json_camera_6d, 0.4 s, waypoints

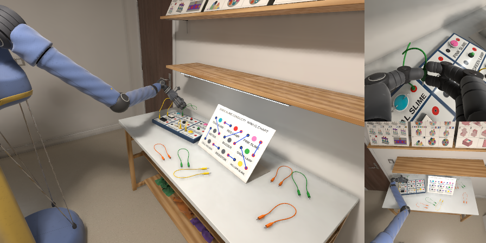R 24 -121 1583, 72 66 20, -11 39 -91, 2, tips 0 -14 159, 15 10 160, -15 10 160. Base. Camera 691, 1 -91 -42
{"arm": {"position": [0.024, -0.121, 1.583], "rotation": [0.685, -0.634, -0.359, -0.113, 0.395, -0.912], "gripper": 0.002, "thumb": [0.000, -0.014, 0.159], "index": [0.015, 0.010, 0.160], "middle": [-0.015, 0.010, 0.160]}, "base": [0.000, 0.000, 0.000]}

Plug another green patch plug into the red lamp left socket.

{"arm": {"position": [0.063, -0.075, 1.594], "rotation": [0.654, -0.661, -0.369, -0.088, 0.418, -0.904], "gripper": 0.000, "thumb": [0.000, -0.009, 0.156], "index": [0.015, 0.007, 0.158], "middle": [-0.015, 0.006, 0.158]}, "base": [0.000, 0.000, 0.000]}
